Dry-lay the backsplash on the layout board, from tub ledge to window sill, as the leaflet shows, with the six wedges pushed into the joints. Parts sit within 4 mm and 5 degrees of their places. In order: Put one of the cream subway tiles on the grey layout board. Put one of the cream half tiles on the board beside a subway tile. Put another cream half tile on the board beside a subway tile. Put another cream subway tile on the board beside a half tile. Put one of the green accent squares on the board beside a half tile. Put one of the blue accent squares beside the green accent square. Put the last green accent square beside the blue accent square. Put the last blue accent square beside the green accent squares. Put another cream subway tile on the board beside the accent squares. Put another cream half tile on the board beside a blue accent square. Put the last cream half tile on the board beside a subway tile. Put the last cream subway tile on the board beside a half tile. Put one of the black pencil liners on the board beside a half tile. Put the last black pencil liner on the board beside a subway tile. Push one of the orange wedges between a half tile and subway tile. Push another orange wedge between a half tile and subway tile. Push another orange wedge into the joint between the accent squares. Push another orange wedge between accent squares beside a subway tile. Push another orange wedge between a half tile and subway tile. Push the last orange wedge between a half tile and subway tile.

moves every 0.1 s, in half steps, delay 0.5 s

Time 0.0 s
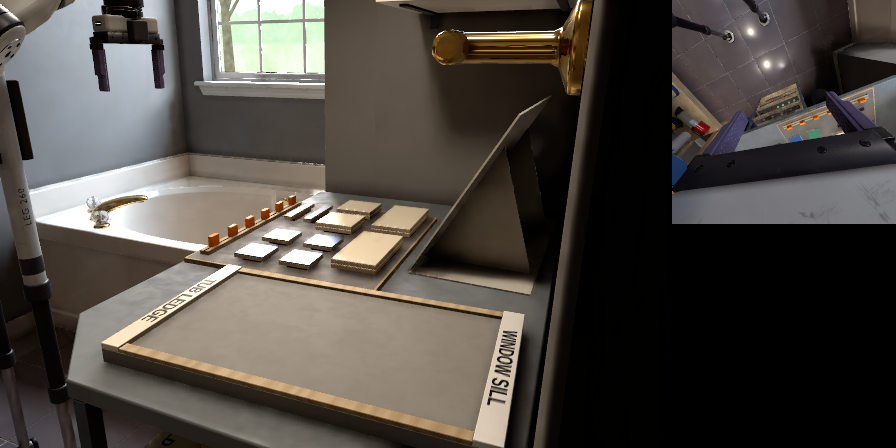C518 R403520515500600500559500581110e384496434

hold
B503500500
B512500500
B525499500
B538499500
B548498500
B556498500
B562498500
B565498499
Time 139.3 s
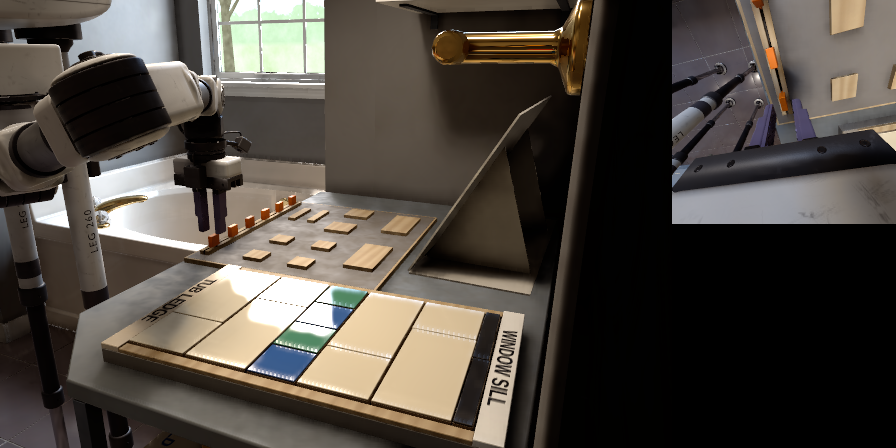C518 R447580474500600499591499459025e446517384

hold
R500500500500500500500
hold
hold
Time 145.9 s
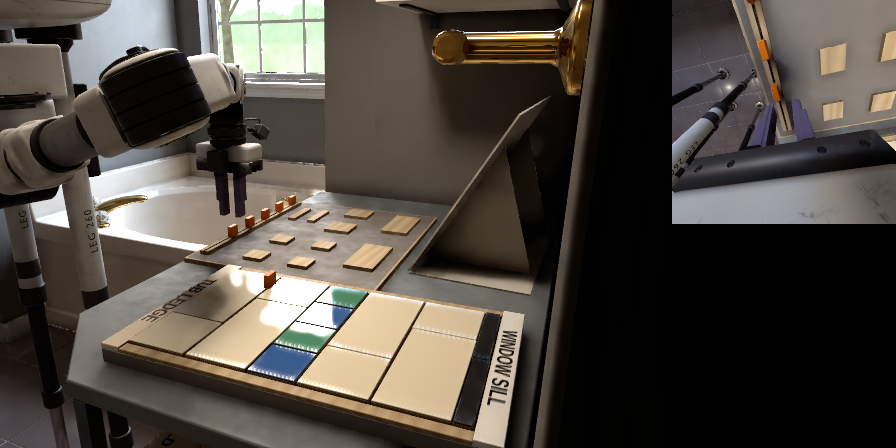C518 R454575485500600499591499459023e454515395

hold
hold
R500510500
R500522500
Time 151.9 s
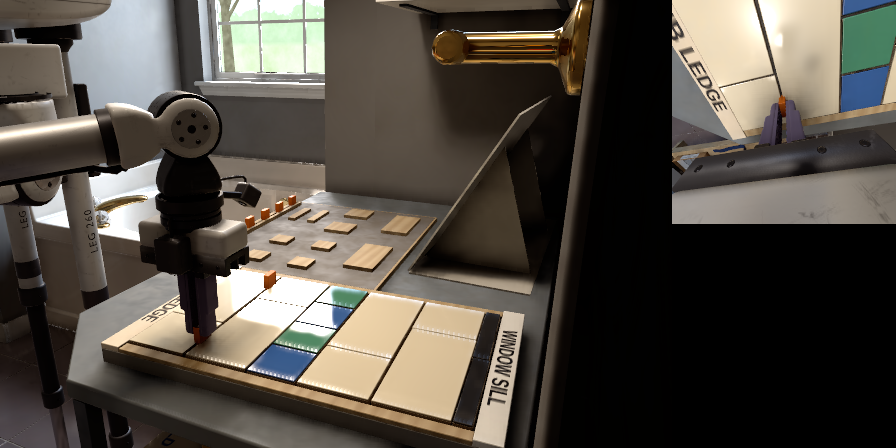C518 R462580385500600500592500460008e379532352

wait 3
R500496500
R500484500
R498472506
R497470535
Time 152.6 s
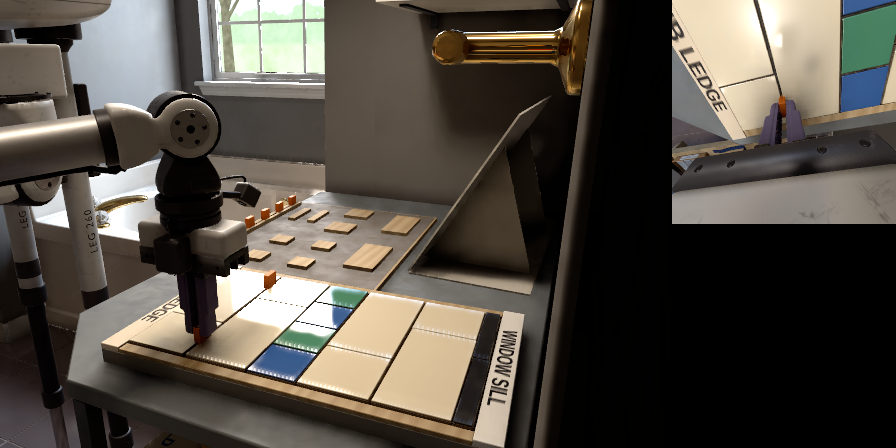C518 R462581385500600500592500460016e378532352

R496474568
R496484593
R498494604
R497498608
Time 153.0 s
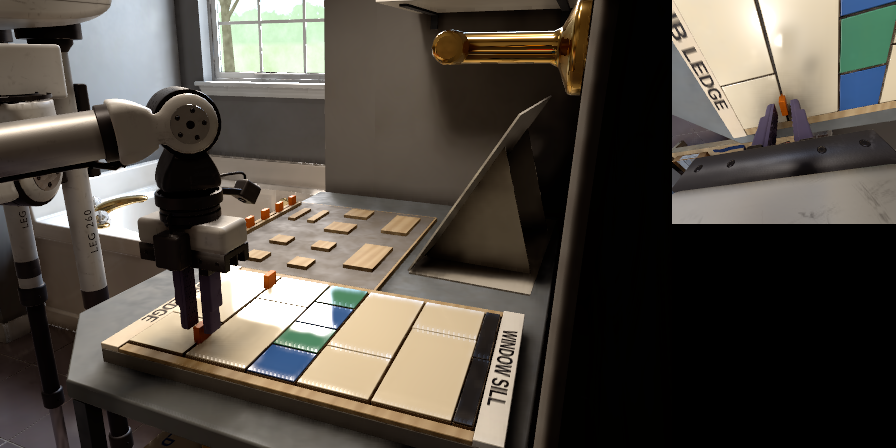C518 R462578385500600500592500460020e378532352

R496500610
R496500610500502500500
R494500609500502500503
R496500610
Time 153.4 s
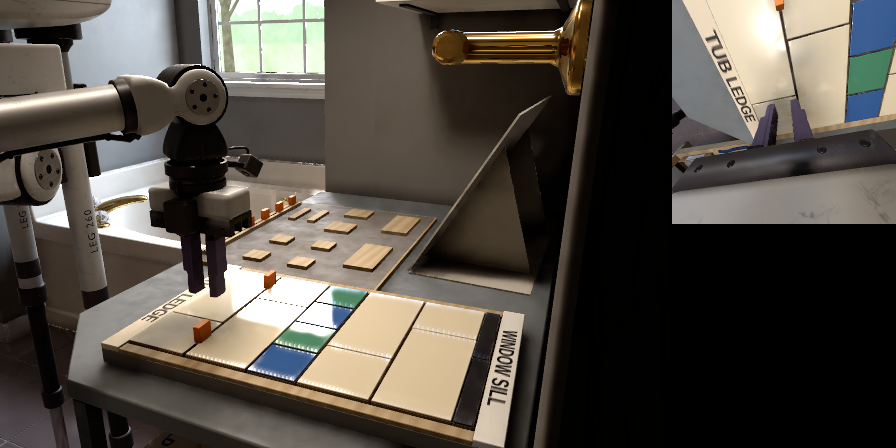C518 R461574401500600500592500460020e384527353

R497500608
R497500608
R497502608
R496500610e604500561
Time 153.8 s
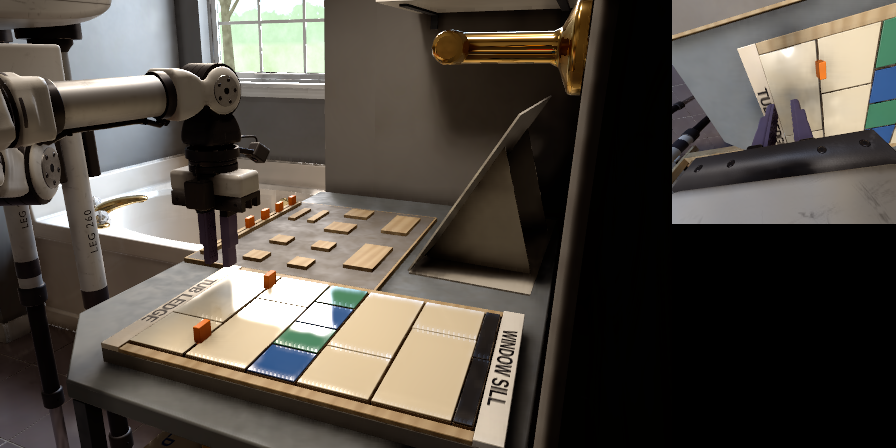C518 R461574424500600499591499460020e399521356

R496500610e608516569
R497500608e598506577
R497500608e586494586
R497500608e586514593
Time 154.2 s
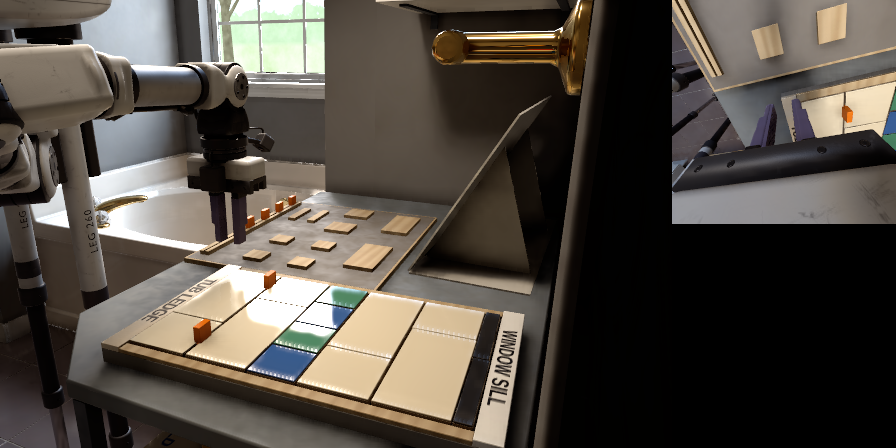C518 R460574448500600499591499460023e419514365

R497500608e580518598
R497502601
R497506591
R498510565
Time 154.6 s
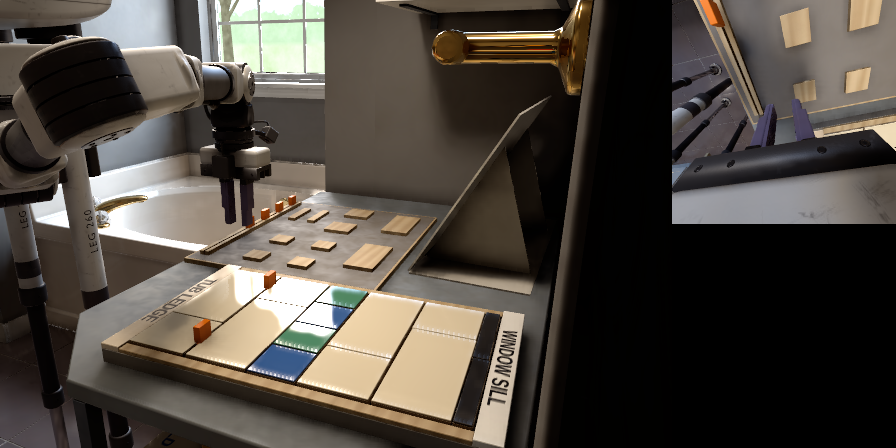C518 R460574471500600499591499459023e441513381

R499512539
R498508516503502500500
hold
R500500500
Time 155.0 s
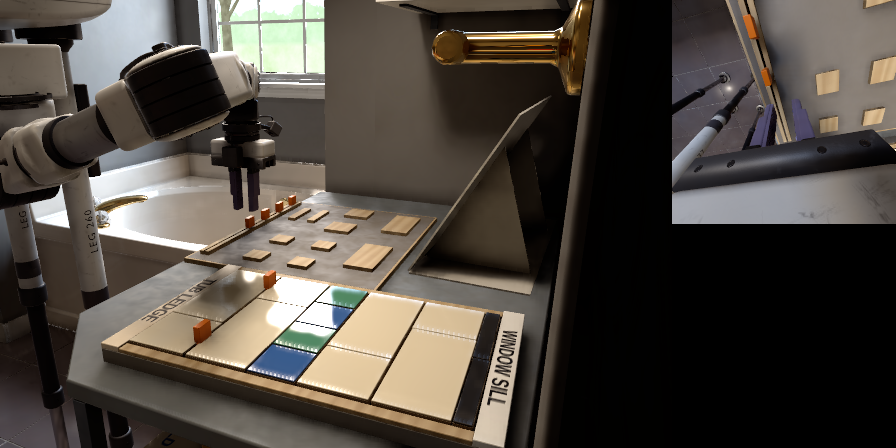C518 R459574494501600499591499459023e457515402

hold
hold
hold
hold
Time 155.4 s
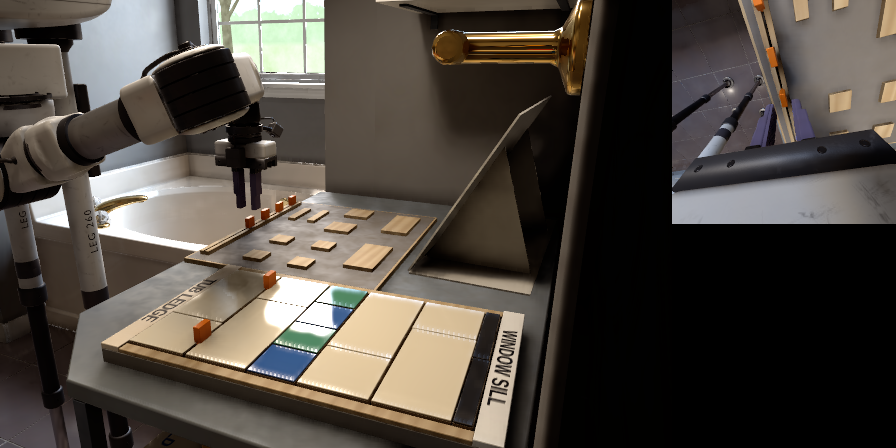C518 R459576501501600500591499459023e462514411

R500512500
R500522500
R500528500
R500530500500500500490
R499522502
R500512500
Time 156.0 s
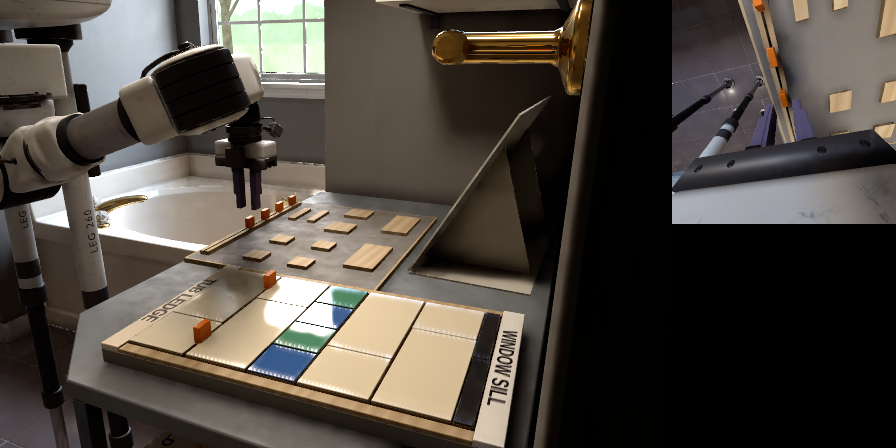C518 R459576501501600500591499459023e461514411

hold
hold
R500500500500500500487
hold
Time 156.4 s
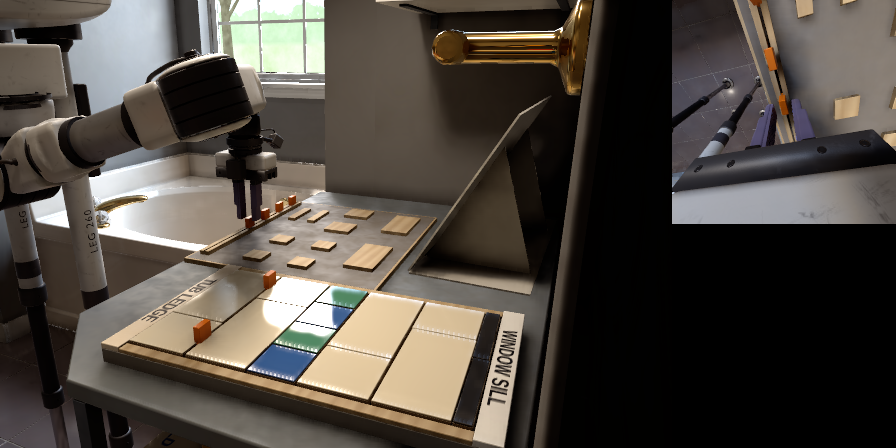C518 R459582501501600500591499459023e462517411

hold
hold
hold
hold
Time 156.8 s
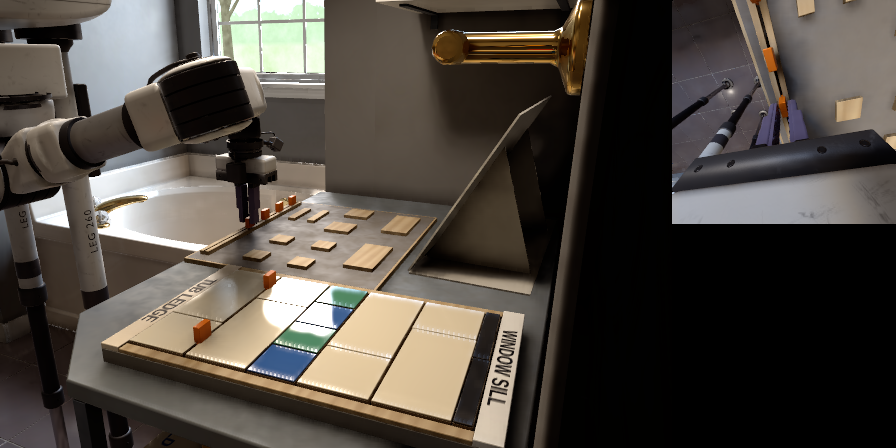C518 R459583501501600500591499459009e463517411

R500484500
R501468498
R504446488
R510436473
R517452441
R525476412
R530492396
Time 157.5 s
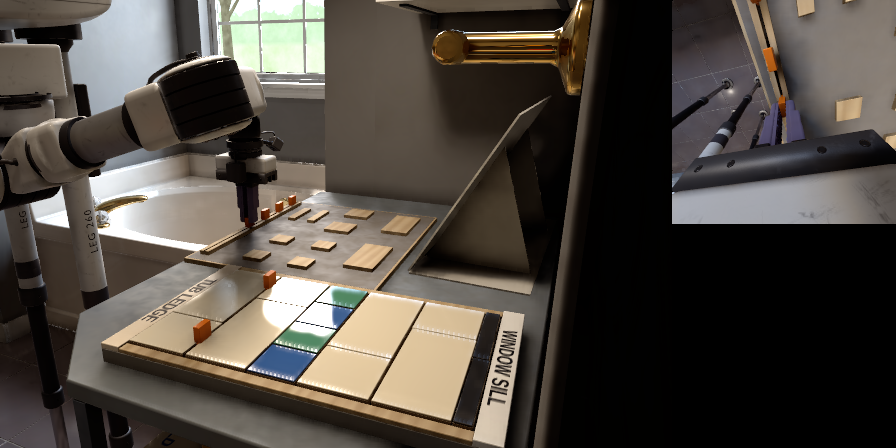C518 R459582501501600500591499459008e462517411

R530498392
R530500392
R530500392
R530500392499498502500e437532426
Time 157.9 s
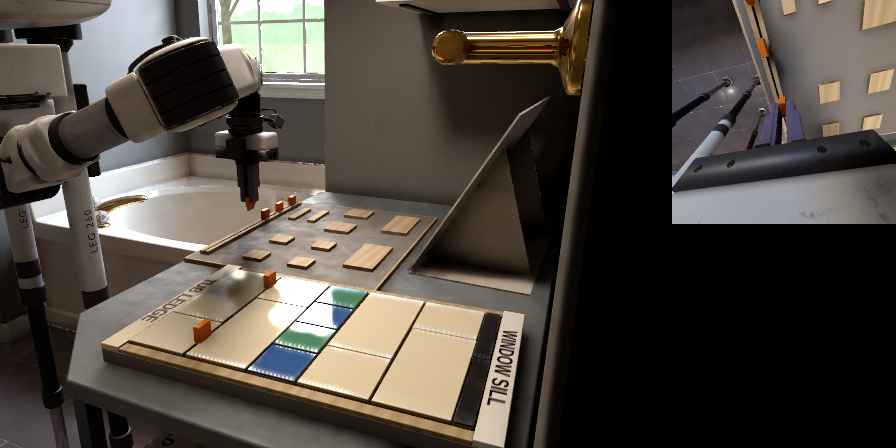C518 R461571495501600500591499459008e458513404

R531500394
R532500393
R532500393498500499500
R530500392
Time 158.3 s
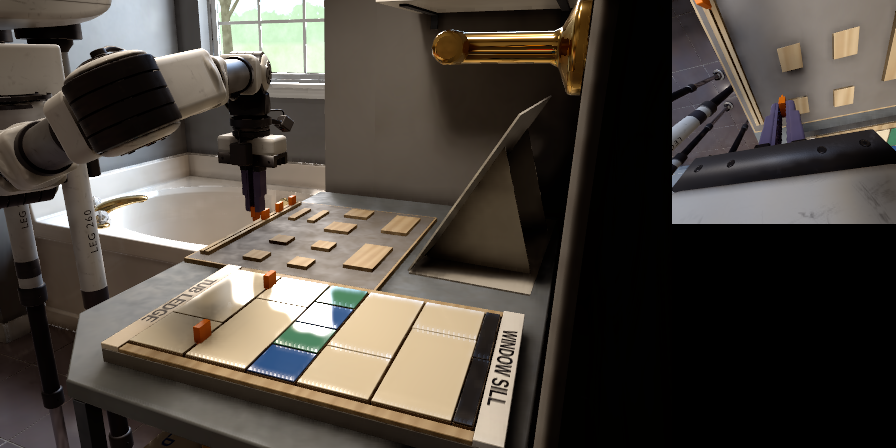C518 R467570472501600500591500459008e446517384

R531500394
R531500394e436488472
R532502393e440484477
R530502392e452500481
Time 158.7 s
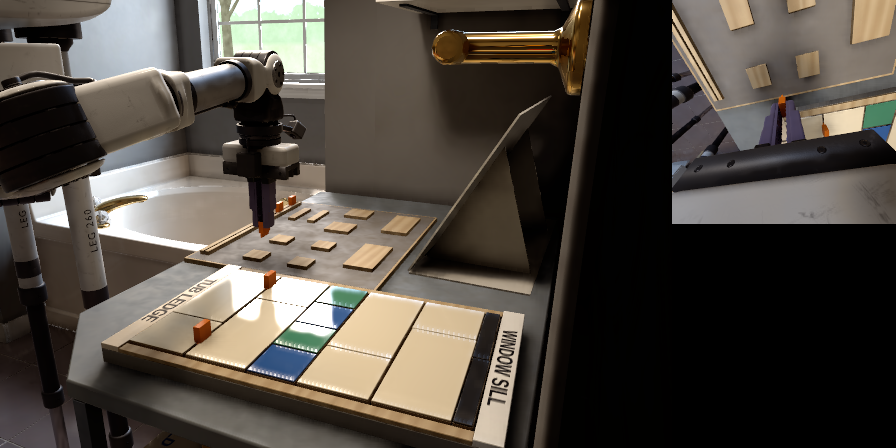C518 R474570448500600500591500460008e432523369

R530506396e463512483
R528516405
R523526419
R514530449
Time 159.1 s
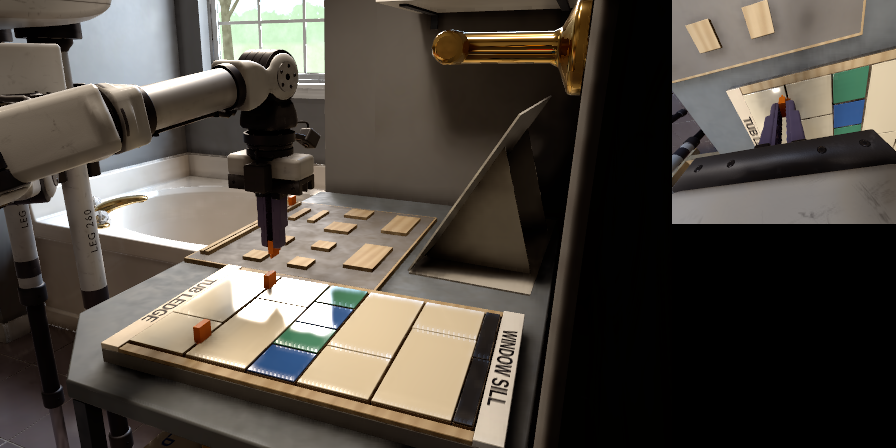C518 R480570425500600500592500460008e418525361

R508530479
R503520495
R500508500500498500500
hold
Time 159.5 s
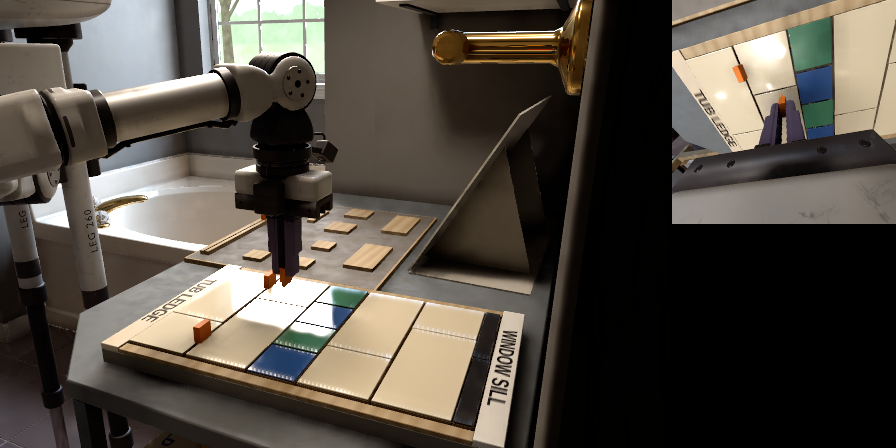C518 R486571403500600500592500460008e409527357

R500500500
hold
hold
hold
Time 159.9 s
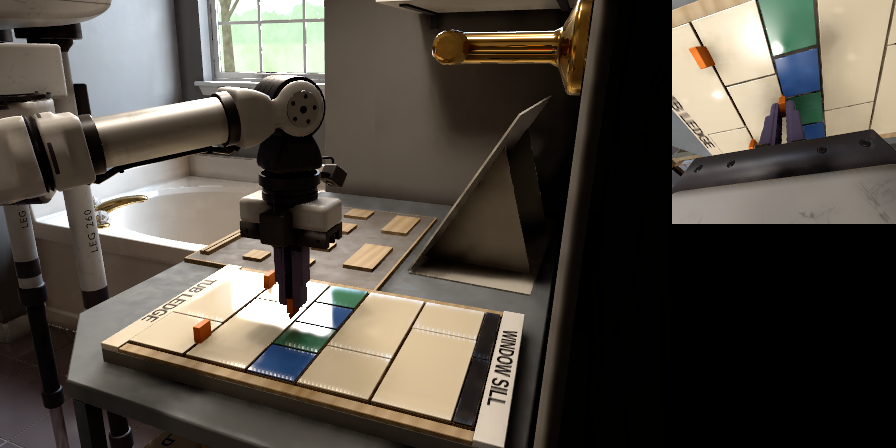C518 R488577396500600499591500460008e408530356

R499502502
R500506500
R500508500
R500510500
R500510500
R500510500
R500514500
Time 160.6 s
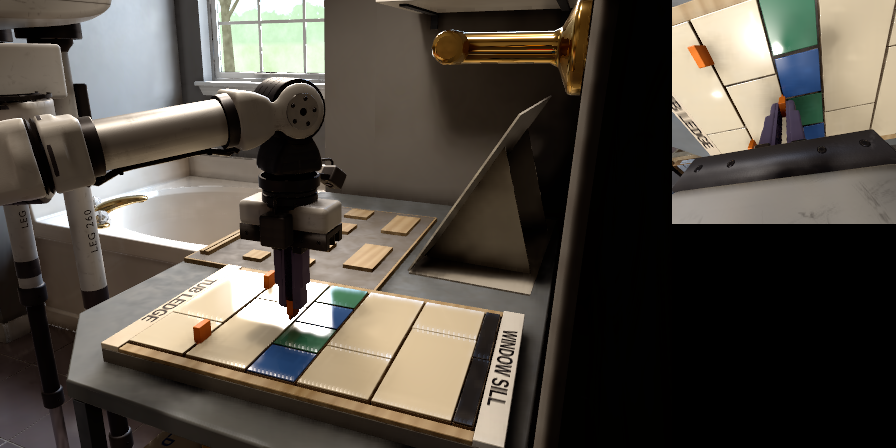C518 R488577396500600500592500460008e407531356

R500518500
R500520500
R500502500
hold
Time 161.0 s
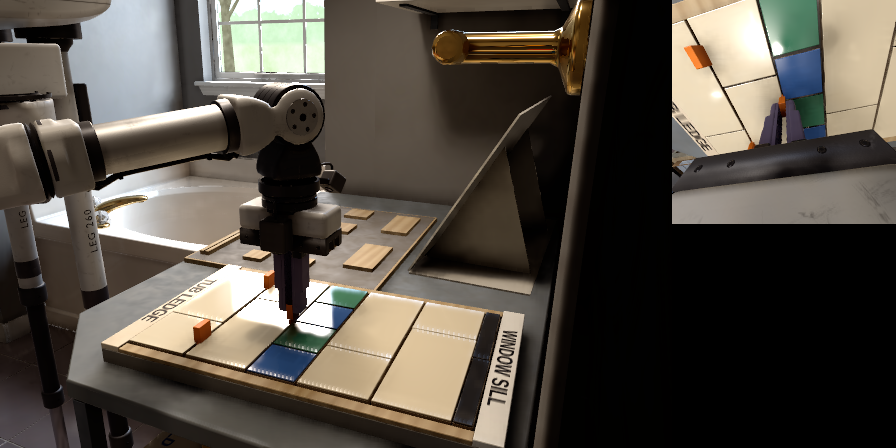C518 R488579396500600500592500460008e407531356

hold
hold
hold
hold
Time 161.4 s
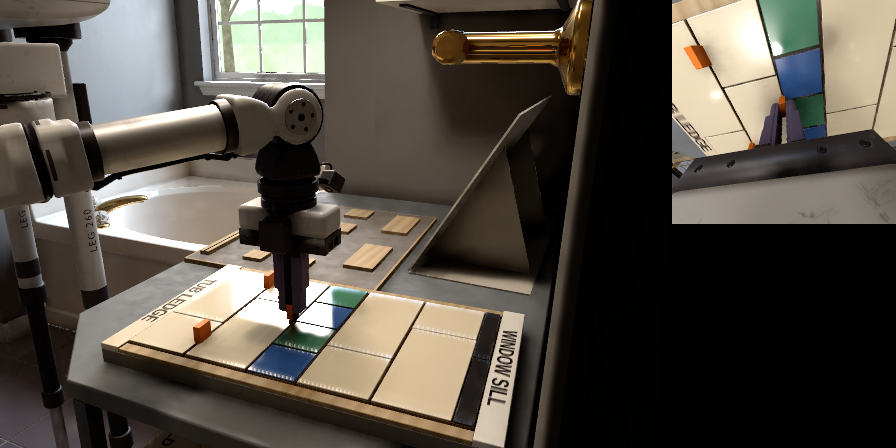C518 R488579396501600499592499460008e407531356

R502500501
R502496501
hold
hold
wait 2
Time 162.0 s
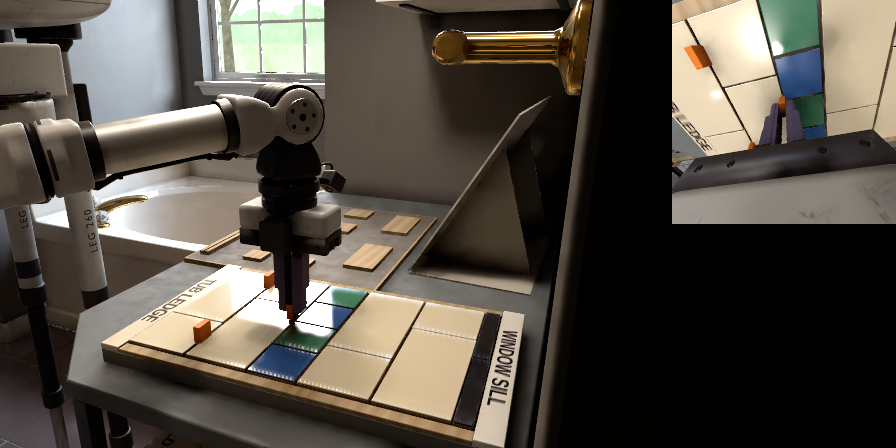C518 R488579396500600500592500460008e407531356

R501500498
hold
R500502500
R500506500
R500508500
R500510500
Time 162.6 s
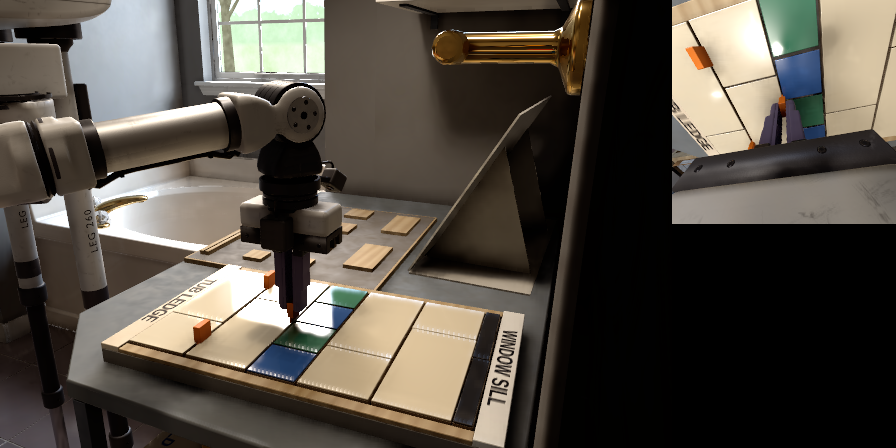C518 R488578396500600500592500460008e408531356

R500514500
R500516500
hold
R501502498500500500500
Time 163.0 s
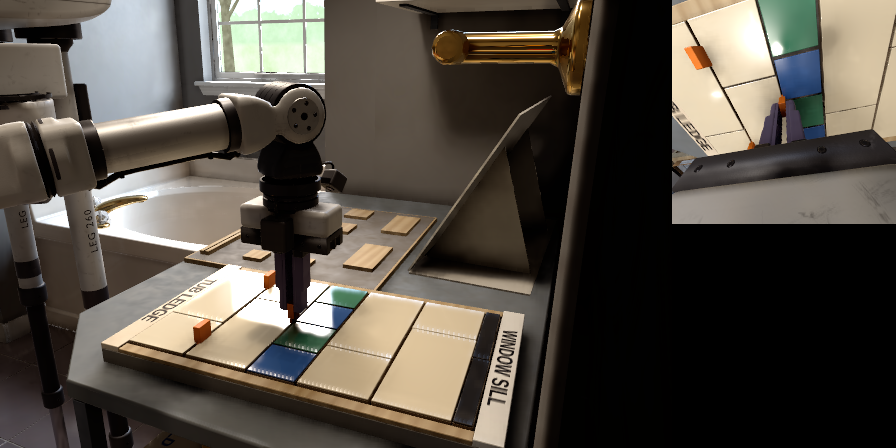C518 R488579396500600500592500460008e408531356

hold
R500502500499500502500
hold
hold
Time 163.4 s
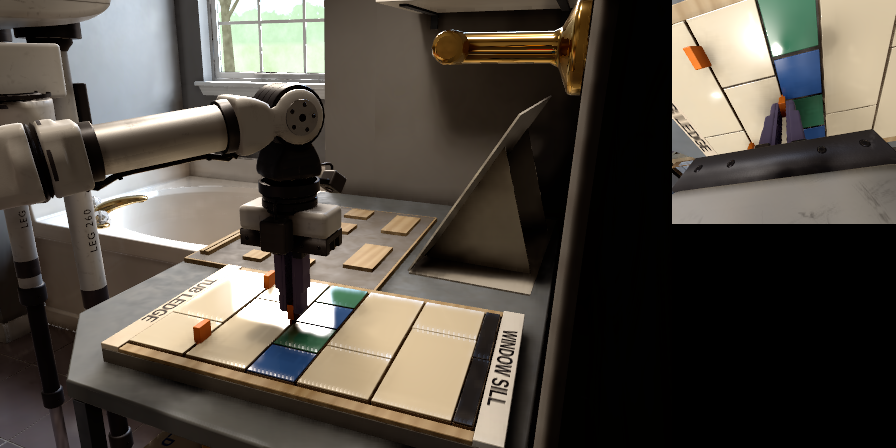C518 R488579396501600500592499460008e407531356

hold
hold
R500500500
R500498500
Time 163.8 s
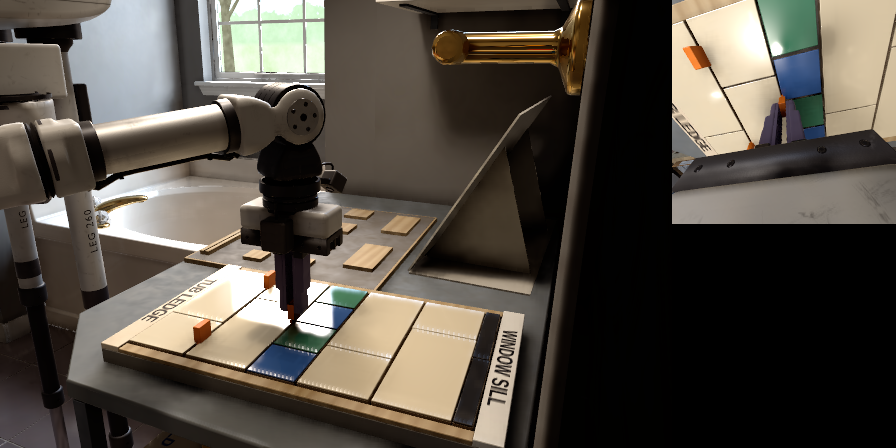C518 R488579396500600499592500460008e407531356

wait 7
R497502500
hold
R500504500
hold
R500506500
R500510500
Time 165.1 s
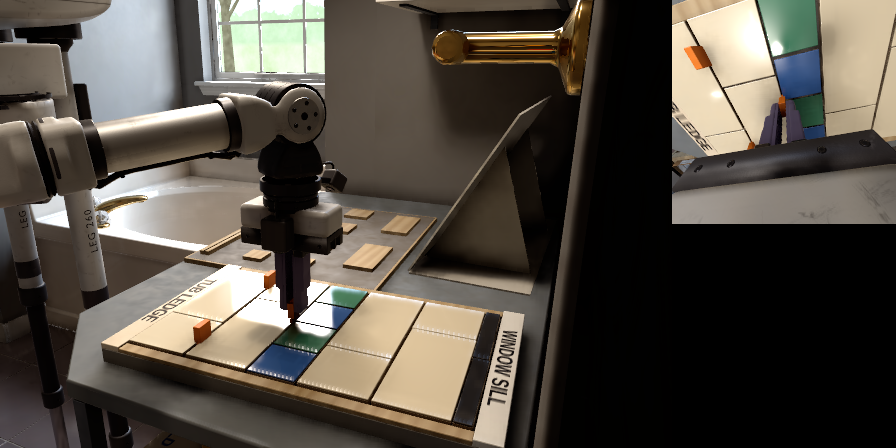C518 R488578396500600499592500460008e408531356

R500514500
R500516500
R500520500
R501502498500500500500
hold
